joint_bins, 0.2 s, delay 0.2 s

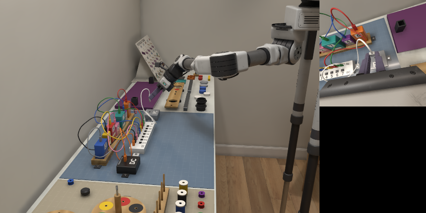R joints -49 90 101 115 -43 -67 -77, 824 -64 876, 67 0 -74, -3 -100 -3, 14. Torso joints 635. Base. Camera 552 1435 1381, 15 -93 -34, -99 -15 -2

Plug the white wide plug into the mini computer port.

129 127 129 127 129 129 127 1 129 128 128 128
